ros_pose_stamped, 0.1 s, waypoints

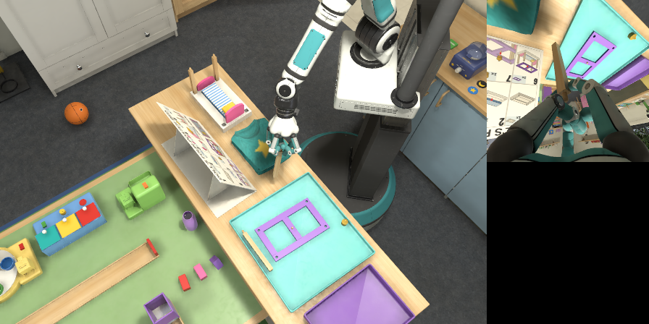R 325 398 241, -1 45 -89, -27 86 44, 39, tips 0 28 99, 14 -5 148, 16 22 108, -16 22 108, -14 -5 149. Base. Camera 279 1146 1518, 11 -47 -87, -98 -18 -3
pose: {position: {x: 0.3255, y: 0.3981, z: 0.2409}, orientation: {x: -0.135, y: 0.963, z: 0.233, w: 0.025}}
gripper: {position: 0.0388}
thumb: {thumb_x: 0.0000, thumb_y: 0.0279, thumb_z: 0.0988}
index: {index_x: 0.0139, index_y: -0.0048, index_z: 0.1480}
middle: {middle_x: 0.0156, middle_y: 0.0223, middle_z: 0.1078}
ring: {ring_x: -0.0158, ring_y: 0.0221, ring_z: 0.1081}
little: {little_x: -0.0141, little_y: -0.0048, little_z: 0.1485}
base: {forward: 0.0000, left: 0.0000, turn_left: 0.000}

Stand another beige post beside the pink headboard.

pose: {position: {x: 0.3884, y: 0.3594, z: 0.2462}, orientation: {x: -0.035, y: 0.973, z: 0.222, w: 0.054}}
gripper: {position: 0.0386}
thumb: {thumb_x: 0.0000, thumb_y: 0.0277, thumb_z: 0.0984}
index: {index_x: 0.0085, index_y: -0.0023, index_z: 0.1451}
middle: {middle_x: 0.0155, middle_y: 0.0223, middle_z: 0.1079}
ring: {ring_x: -0.0156, ring_y: 0.0214, ring_z: 0.1091}
little: {little_x: -0.0110, little_y: -0.0037, little_z: 0.1465}
base: {forward: -0.0004, left: 0.0001, turn_left: 0.000}
